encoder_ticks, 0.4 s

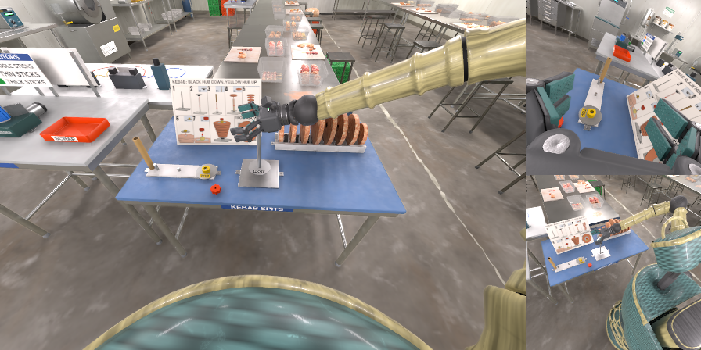R joints 125 26 46 110 60 -26 38, 695 154 953, 6 96 -28, 99 -2 12, 108. Torso joints 467. Base. Head 6 47. Camera 129 8 1315, 68 7 -73, 11 -99 0
3470,2340,2570,3304,2726,1755,2486,108,467,0,0,2048,2119,2580

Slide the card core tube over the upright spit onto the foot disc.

3312,2396,2821,3341,2848,2043,2264,108,467,0,0,2048,2119,2580
